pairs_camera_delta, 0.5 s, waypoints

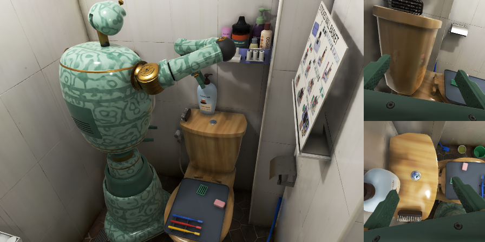R 109 -201 1328, 49 77 42, -7 51 -86, 87. L -176 78 1580, 99 1 -14, -12 61 -78, 106. Base. Camera 1228, -7 -80 -60

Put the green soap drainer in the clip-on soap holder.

R: position x=-3 y=+190 z=+30 rotation rx=-3.6 ry=+2.9 rz=+13.3 | L: position x=+0 y=+0 z=+0 rotation rx=-0.1 ry=+0.0 rz=+0.0
